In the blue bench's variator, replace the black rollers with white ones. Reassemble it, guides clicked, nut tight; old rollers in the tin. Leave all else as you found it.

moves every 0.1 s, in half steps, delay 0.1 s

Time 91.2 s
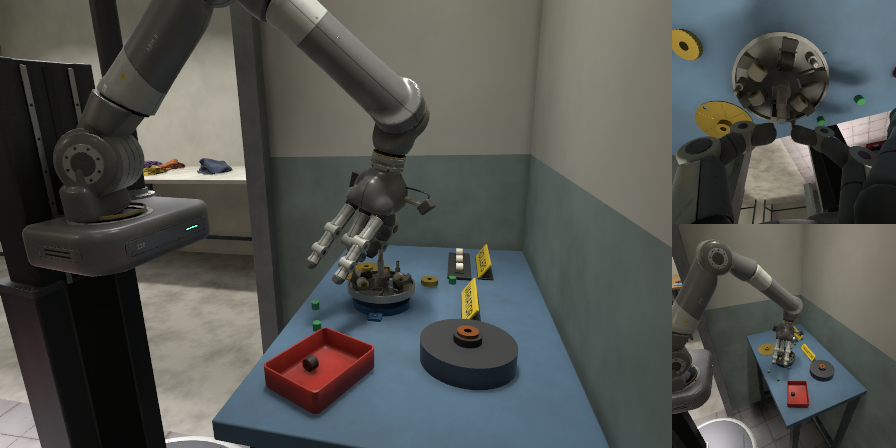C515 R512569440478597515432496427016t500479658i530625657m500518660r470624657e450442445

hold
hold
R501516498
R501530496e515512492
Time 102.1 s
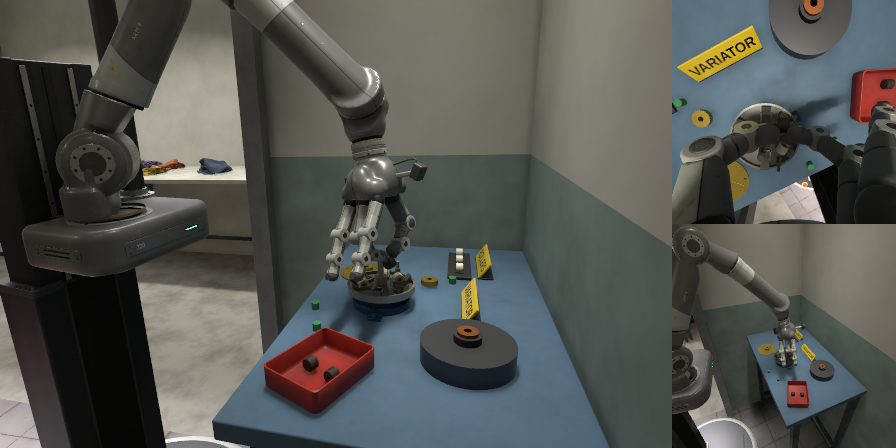C515 R517562418513598483430496428008t500483658i530610669m500514660r470606671e435433450

R436502395513494513500t500505497i500495503m500492496r500497502
R436514395511494512500t500506497i500493504m500491495r500496502
R435524397509494511500i500493504m500490495r500496502
R436534399509494511500t500507496i500494503m500489494r500498501
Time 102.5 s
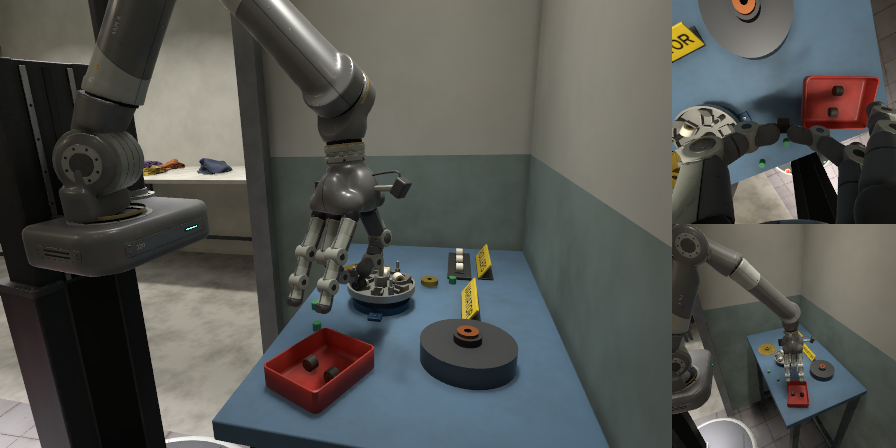C515 R501566392504600493435497424008t500483658i530603672m500514660r470600674e434432438

R441540403509496511500i500495503r500498501
R453538424508496509500t500508496i500495502m500488494r500497501
R471532453504496506500i500496502r500498501
R486522479r500498501
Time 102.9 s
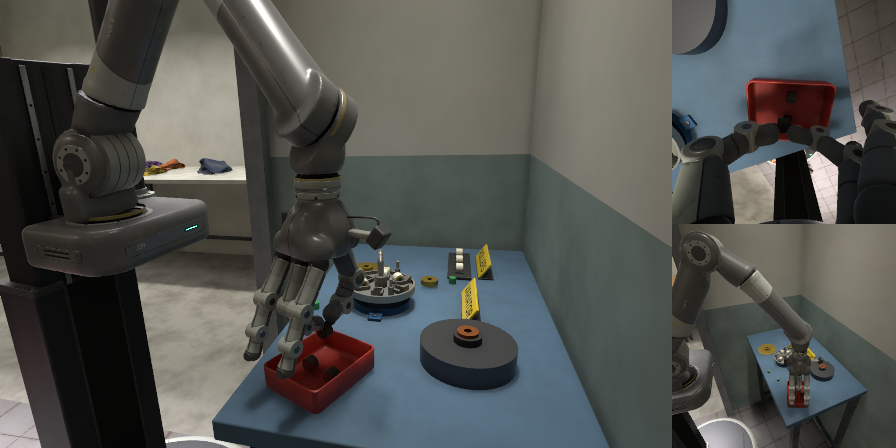C515 R492574377498600498437497422007t500483658i530598675m500514661r470598675e439437427

Ri500497501r500497501
Rt500506497m500491496r500498501
R500498500t500504498m500494497r500498500
Rr500500499
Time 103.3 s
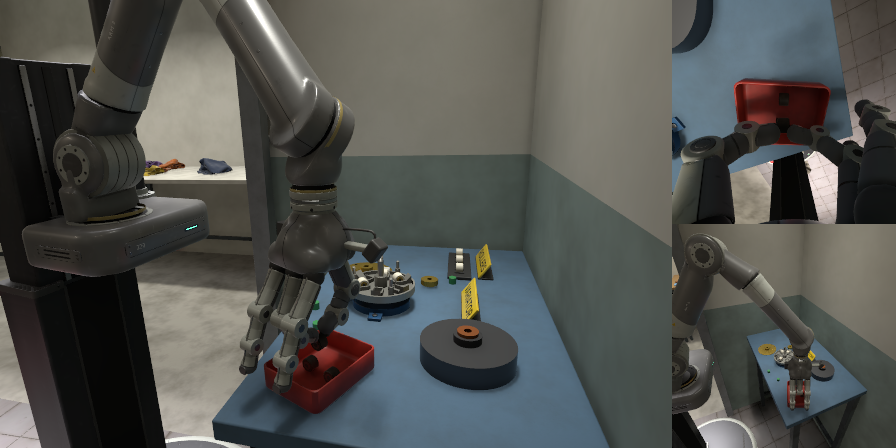C515 R492574377498600498437497422007t500483658i530595676m500514661r470595676e440437427

R500508500i500502499r500501499
R500522500r500502499
R500532500
R500536500
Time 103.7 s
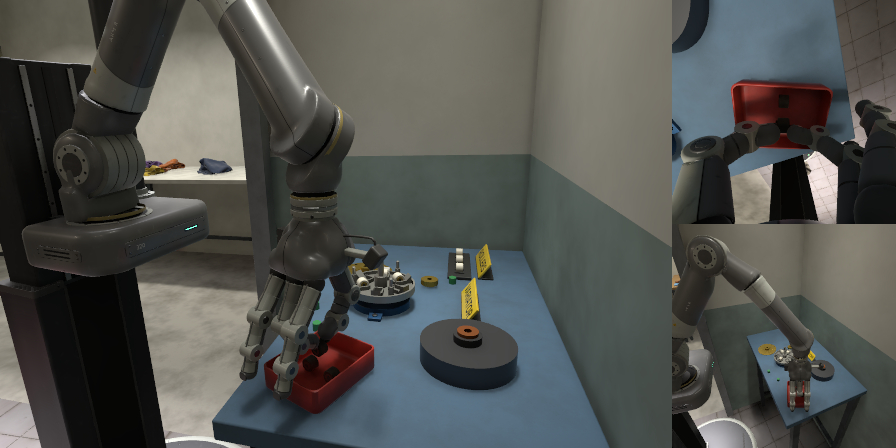C515 R492579377498600498437497422007t500483658i530596675m500514661r470596675e443439426

R498532499
R498528499
R500520500
hold
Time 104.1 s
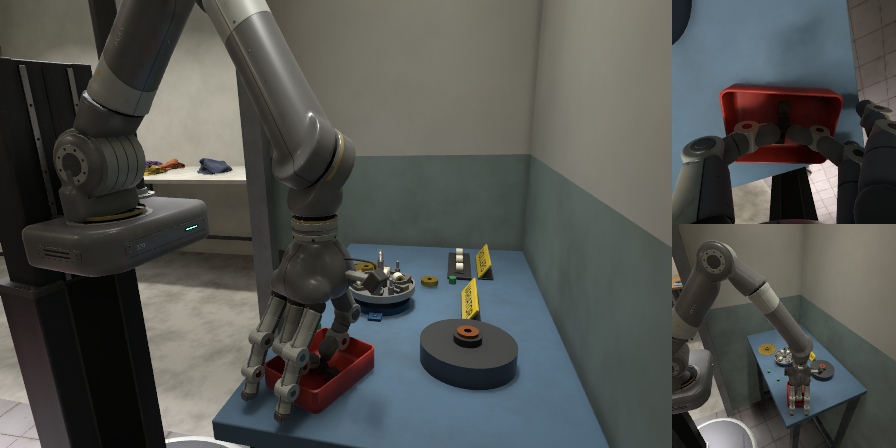C515 R492585377498600498437497422007t500483658i530596675m500514661r470596675e446442424

hold
hold
hold
Rt500503498m500496498r500501500
Rt500501499m500499499
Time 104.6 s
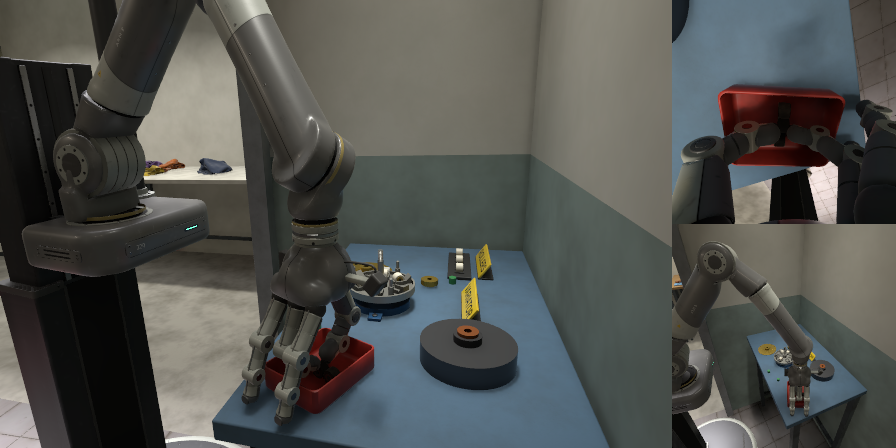C515 R492585377498600497437497422007t500483658i530596675m500514661r470596675e446442424

Rt500499500m500501500r500499500
Rt500497500m500503500r500499500
Rt500496500m500504500
Rt500496500i500511495m500505500r500511495
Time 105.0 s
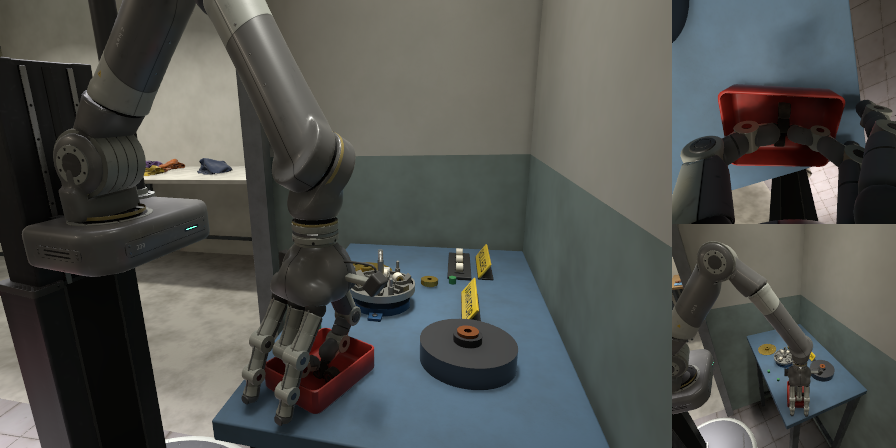C515 R492585377498600497437497422010t500482658i530596675m500515661r470596675e446442424

Rt500498500i500519489m500503500r500516491
Ri500519489r500516490
R500496500i500514490r500516489
R500484500i500511491m500500499r500512491
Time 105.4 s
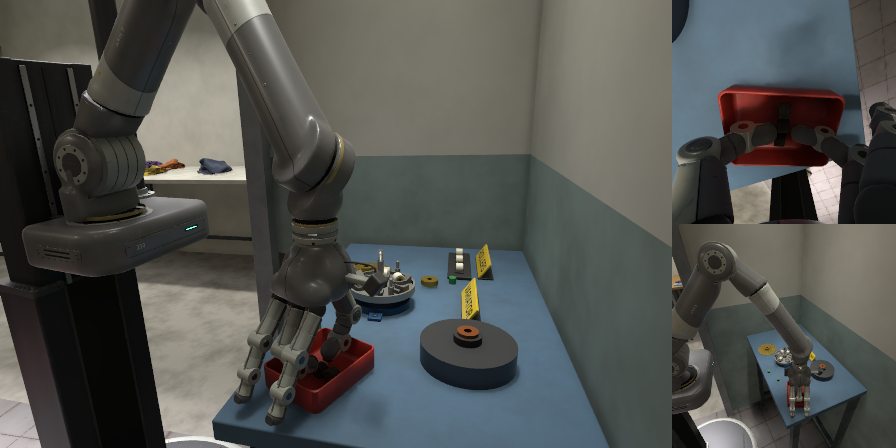C515 R492585377498600498437497422016t500479658i530615665m500519661r470611667e446441424

R500468500i500508493r500509494
R499454502r500506495
R506446508500496500500
R524440529499482502500r500502498
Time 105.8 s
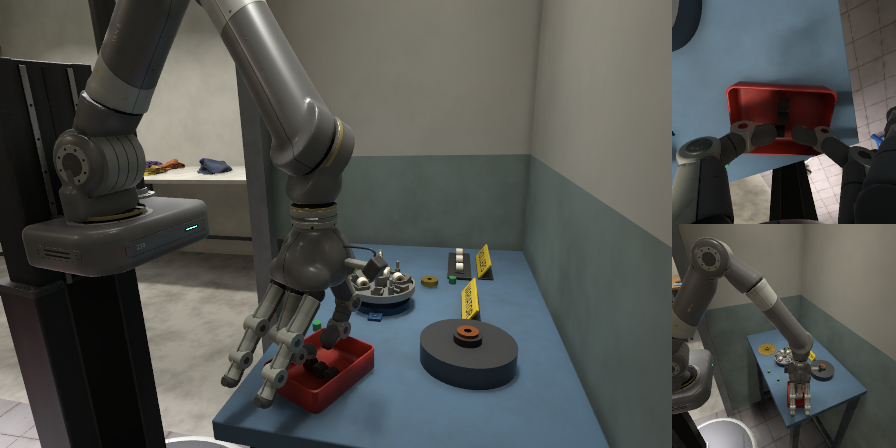C515 R492577377498600497437497422016t500479658i530623658m500519660r470623658e441437427

R545440555499466502500i500501499
R564450576500452500500
R571462586500444500500
R576472590499442502500
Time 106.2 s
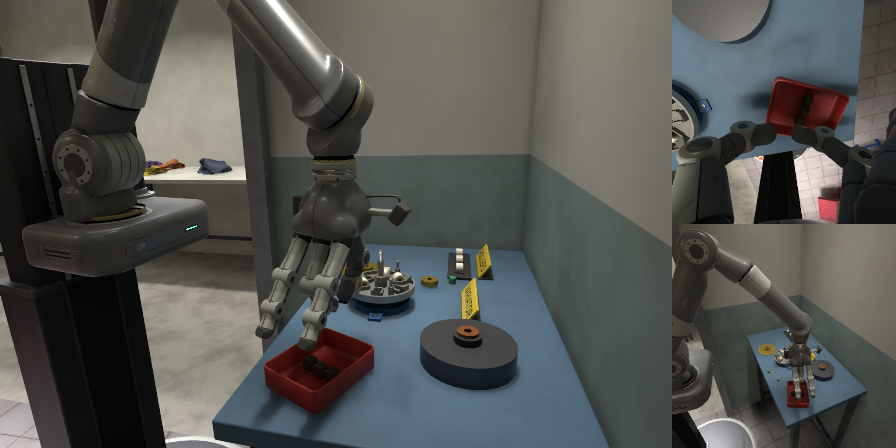C515 R502565390499600496462496407016t500479658i530624657m500519660r470624657e437434433

R577480593499440502500
R576488594500440500500e521510513
R576492594501440498500
R576494594501440498500
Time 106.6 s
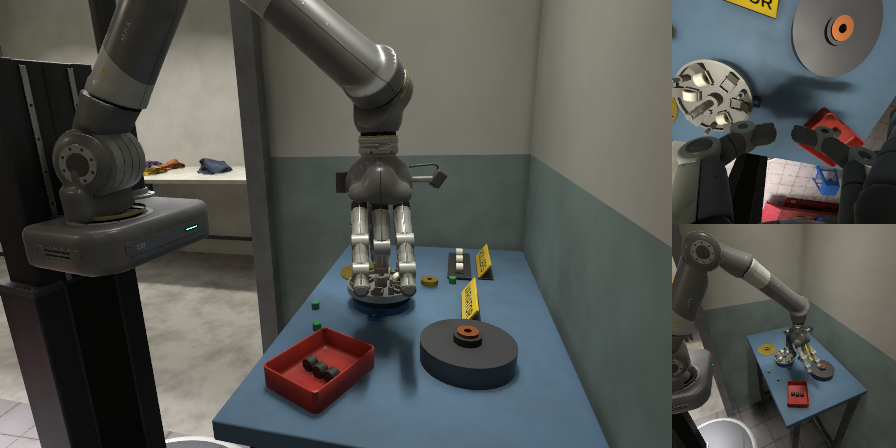C515 R522561413501600495514495401017t500479658i530625657m500519660r470624657e442437437

R576498594500442500500
R578502595500442500500
R576506594501440498500
R574510594501440498500
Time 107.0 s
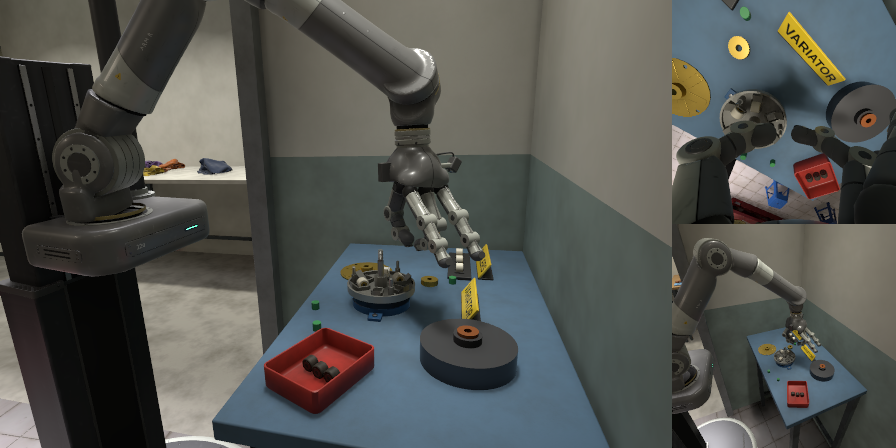C515 R537561432502600495552495414016t500479658i530625657m500519660r470624657e451443442

R575514592501442498500
R577520593501442498500
R574528589501442498500
R567540583501448498500
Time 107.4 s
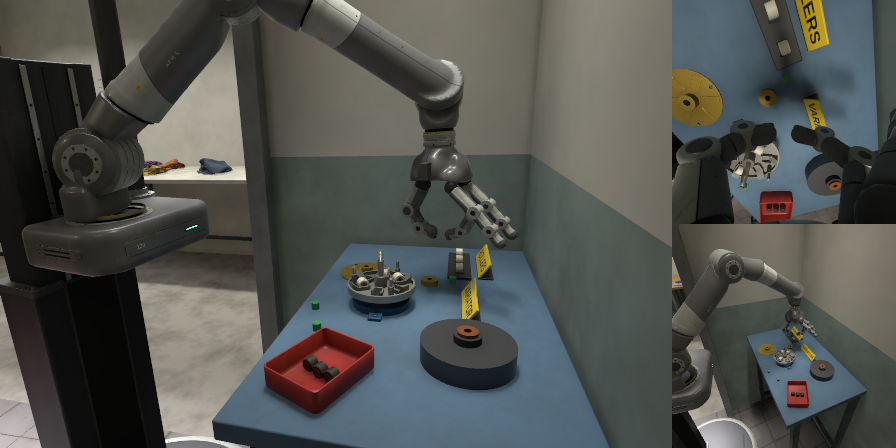C515 R556565455504600497587495451016t500479658i530625657m500519660r470624657e464455446

R557550569501456498500
R536548543501472498500
R517536518501488496500
R505518504501496496500
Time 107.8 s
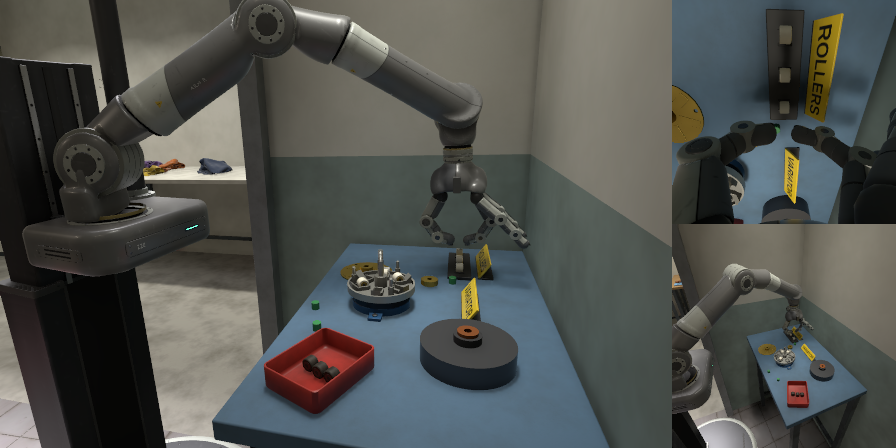C515 R564574466505600498596495472016t500479658i530625657m500519660r470624657e472466450

hold
hold
hold
hold
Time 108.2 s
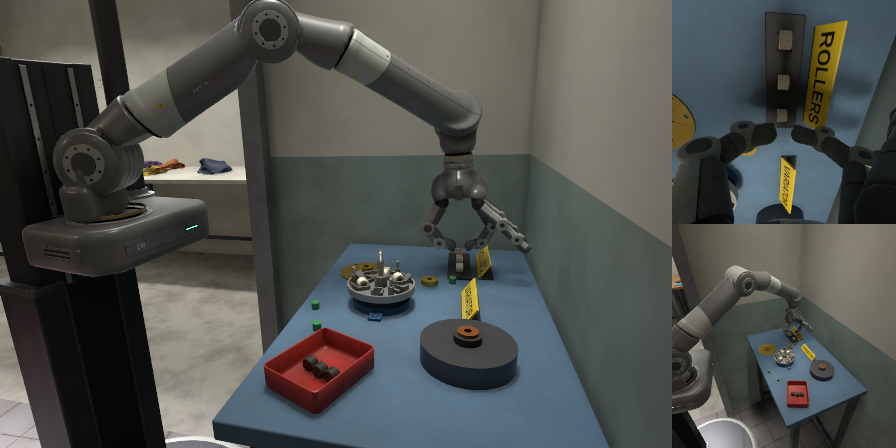C515 R565576466506600498596494473016t500479658i530625657m500519660r470624657e472466450

R499502497
R499514497
R501524498500498500500
R500530500
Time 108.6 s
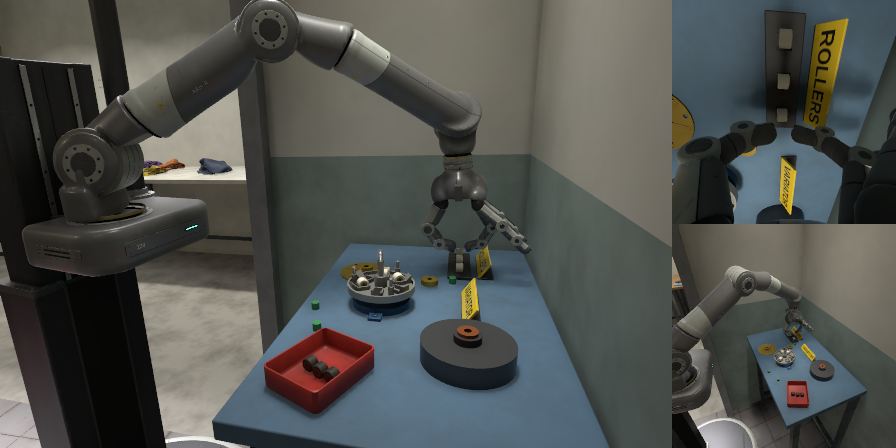C515 R565579466506600498596494474016t500479658i530625657m500519660r470624657e473468450

R500530500
R498526499
R500520500
hold
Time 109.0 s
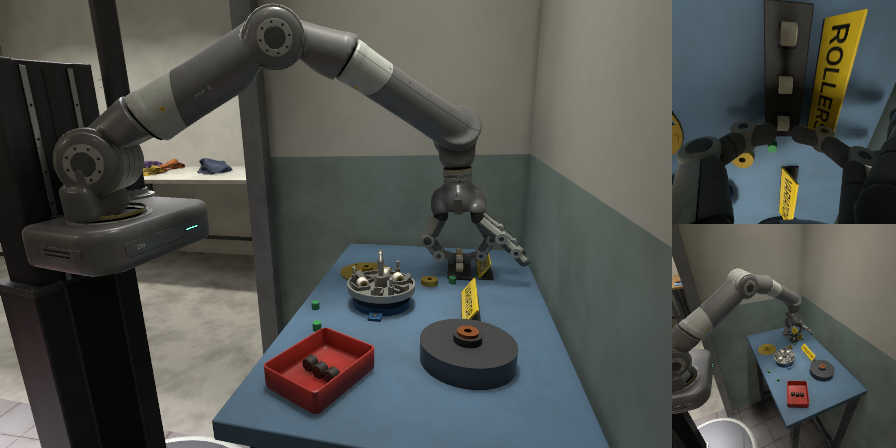C515 R565585466506600498596494474016t500479658i530625657m500519660r470624657e475470450

hold
hold
R498500499
Rt500504500m500496500
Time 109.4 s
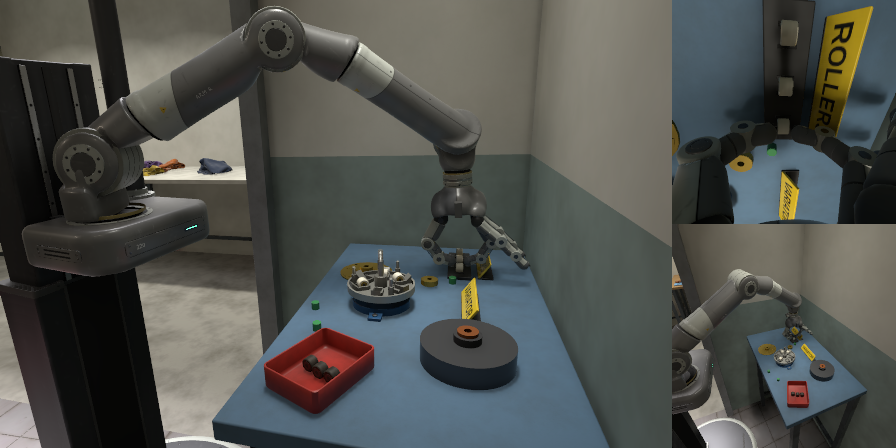C515 R565585466506600498596494474016t500479658i530625657m500519660r470624657e475470450

Rt500505500m500495500
Rt500505500
Rt500504500m500495500
Rt500500499i500499501m500497499r500499501
Rt500501498i500495504m500495497r500495504
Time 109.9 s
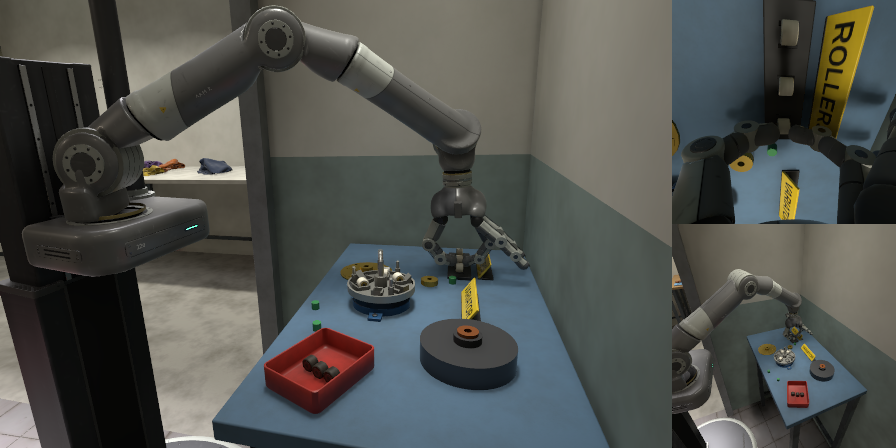C515 R564585466506600498596494474009t500483659i530625657m500515661r470624657e474470450

R500500500i500494505r500493506
R500490500t500504498i500493505m500495497r500493506
R497476497i500495504m500495498r500494505
R482456484497500503500i500495504r500493505
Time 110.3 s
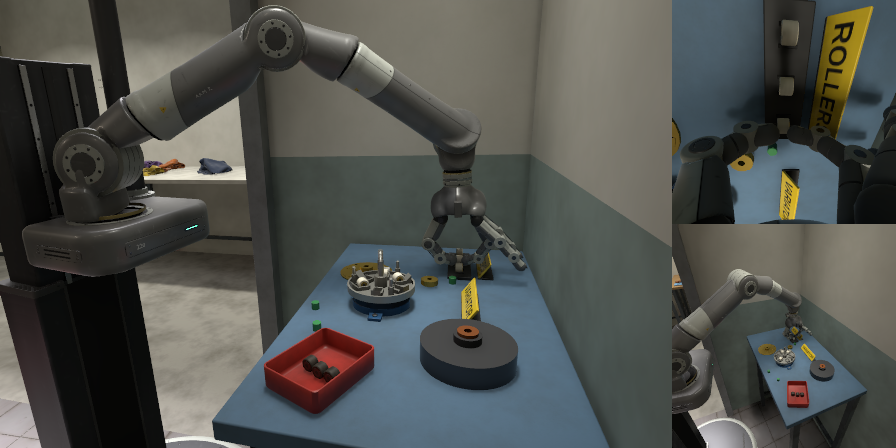C515 R564582466506600498596494474008t500483658i530617662m500514659r470617663e474469449

R464442469496500507500t500504498i500495504m500494498r500494504
R443432454495498509500t500505498i500494505m500493497r500494504
R431426442492498512500t500505497i500492505m500492496r500493504
R423428435489498513500t500506497i500492505m500491495r500492505
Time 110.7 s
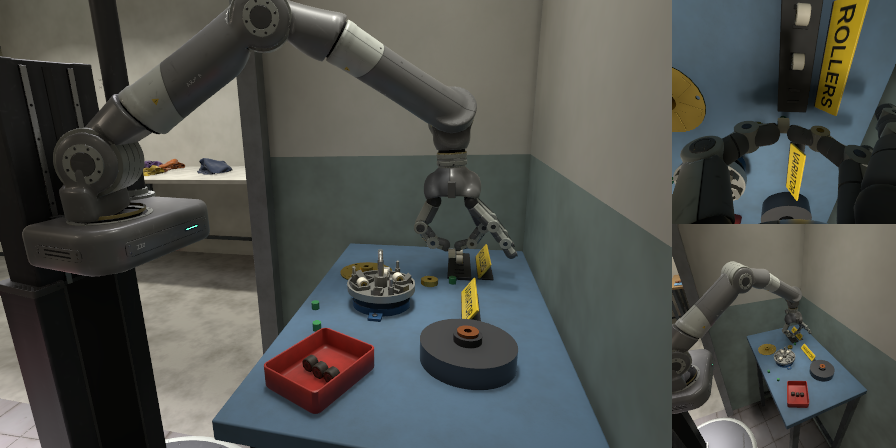C515 R553568456500600494597498475008t500483658i530611668m500514660r470610668e465456447

R419434433489498515500i500493504m500490495r500492504
R416444430489500515500t500507496i500492504m500489494r500493504
R414452428489500515500i500492504m500488494r500494503
R411470425488500517500t500508496i500493504r500494503
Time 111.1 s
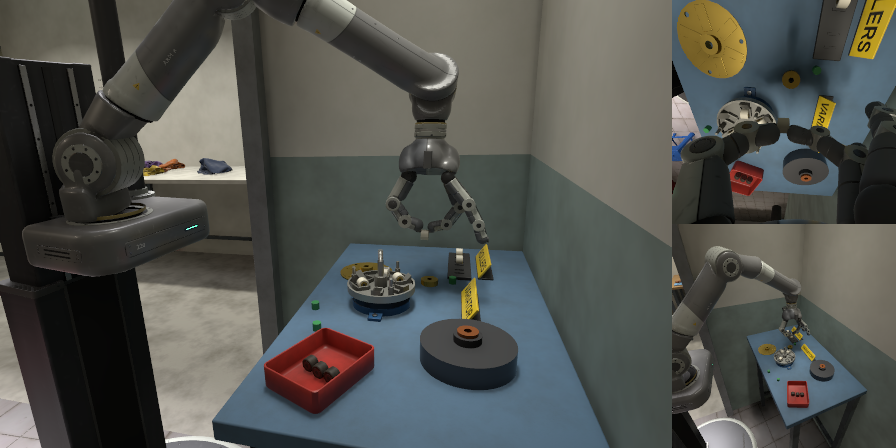C515 R537556443492599487597504476008t500483658i530603672m500514660r470602673e452444444

R411492425488500517500i500495503
R428532438491500516500
R447562455492500512500i500497501r500497501
R473566474
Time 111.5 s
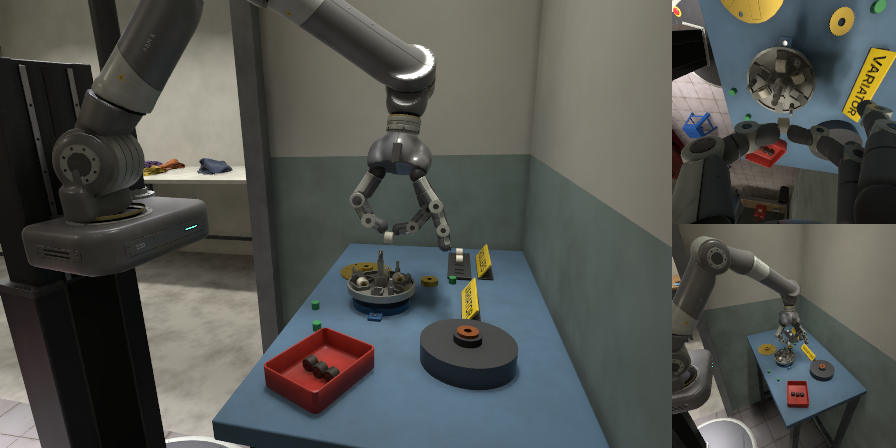C515 R518561427481596480596513475007t500483658i530596676m500514660r470596675e448441441

R488548492
R494526498
hold
hold
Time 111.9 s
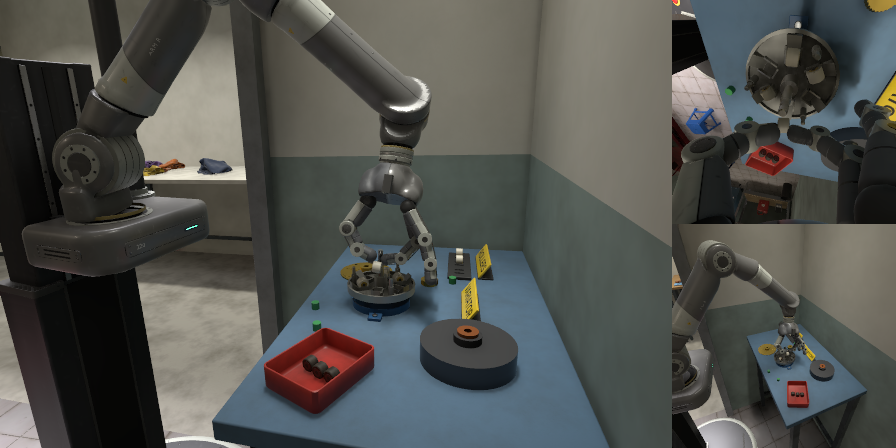C515 R517568426480596479596514475007t500483658i530595676m500514660r470595676e451443441

hold
hold
R502512501
R500526500
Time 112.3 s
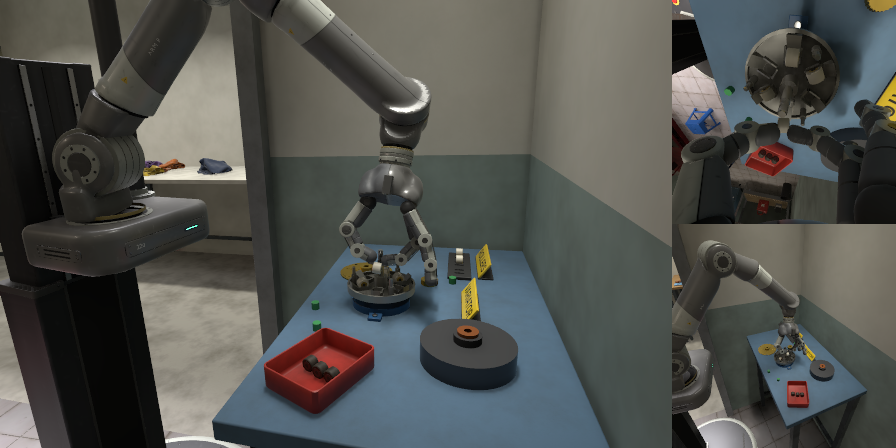C515 R517569426481596479596514475007t500483658i530595676m500514660r470595676e451443441

R500532500
R500530500
R500522500
R498514499
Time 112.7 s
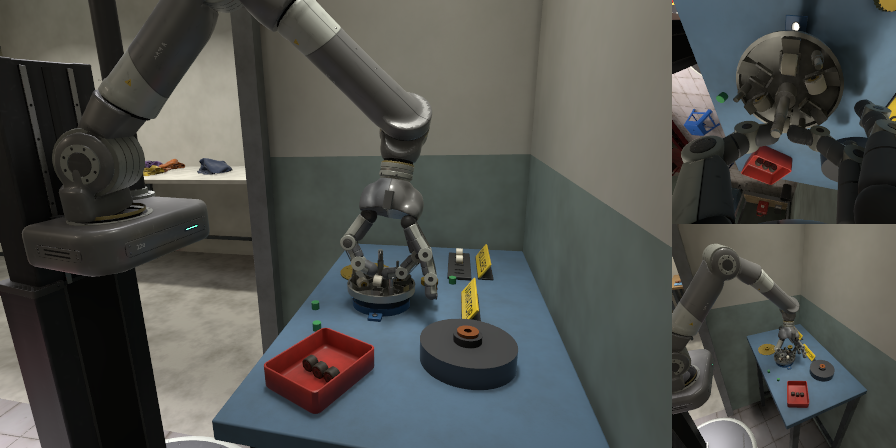C515 R517575426480596479596514475007t500483658i530595676m500514660r470595676e454445441

R500508500
R501504498
R503502499
R503502499499500497500
